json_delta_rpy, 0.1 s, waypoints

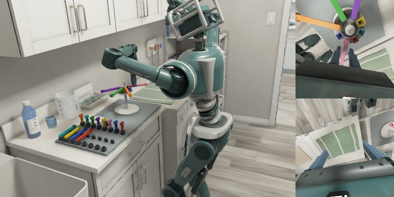R 346 -331 419, 0 0 -100, 0 100 0, 110. L 415 52 178, -1 0 -100, 76 -65 -1, 26. Base. Camera -471 1254 680, 51 -77 -37, -85 -53 -6

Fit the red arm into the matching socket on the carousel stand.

{"right": {"position": {"x": 0.2, "y": -0.1, "z": -0.3}}, "left": {"position": {"x": -2.7, "y": 6.7, "z": 20.0}, "rotation": {"roll": 0.1, "pitch": -0.4, "yaw": -0.1}}, "base": {"forward": 0.2, "left": -0.4, "turn_left": 0.0}}
